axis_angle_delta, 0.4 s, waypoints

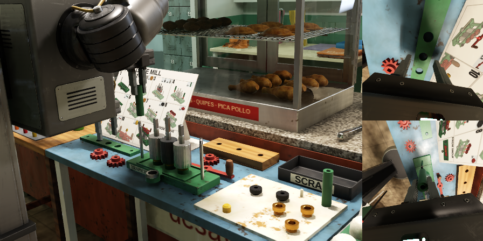R 421 78 257, 0 -1 -100, 100 -3 0, 24. L 473 331 47, 0 0 -100, 100 0 0, 57. Base. Camera -442 -908 557, 69 65 -30, 67 -74 -5

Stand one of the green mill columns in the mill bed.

right position: -0.2 0.6 -8.9; rotation: 0.86 -0.50 -0.07 0.3; gripper: 0.0
left position: 0.0 -0.1 0.0
base: 0.0 0.0 0.0
